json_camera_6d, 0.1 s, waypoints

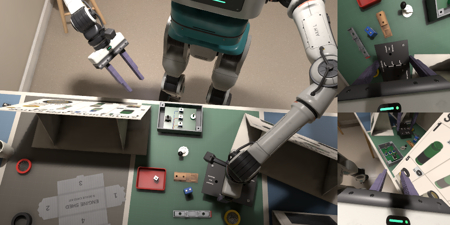R -121 -105 1008, 53 68 50, -65 71 -28, 50. L 187 227 952, 0 37 93, 28 -89 35, 111. Base. Camera 1023, 0 -37 -93
{"right": {"position": [-0.121, -0.105, 1.008], "rotation": [0.545, 0.175, -0.820, -0.646, 0.711, -0.278], "gripper": 0.050}, "left": {"position": [0.187, 0.227, 0.952], "rotation": [-0.960, -0.259, 0.103, 0.278, -0.893, 0.354], "gripper": 0.111}, "base": [0.000, 0.000, 0.000]}

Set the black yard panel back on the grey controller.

{"right": {"position": [-0.121, -0.105, 1.008], "rotation": [0.545, 0.175, -0.820, -0.647, 0.710, -0.278], "gripper": 0.050}, "left": {"position": [0.170, 0.202, 0.930], "rotation": [-0.961, -0.258, 0.102, 0.278, -0.893, 0.355], "gripper": 0.101}, "base": [0.000, 0.000, 0.000]}
